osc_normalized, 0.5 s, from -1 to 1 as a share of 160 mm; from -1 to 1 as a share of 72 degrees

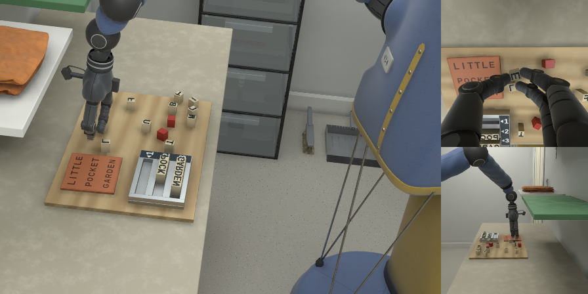R 863 -106 73, 10 -3 -99, -35 -94 0, 12, tips 0 -18 176, 15 19 178, -15 13 176. Base. Camera 955 1358 1148, -22 -76 -61, -97 21 9

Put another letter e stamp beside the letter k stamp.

[-0.278, 0.388, 0.125, 0.015, 0.065, -0.455, 1.00, 0.000, 0.000, 0.000, 0.000, 0.000, 0.000, 0.000, 0.000, 0.000, 0.000, 0.000, 0.000]
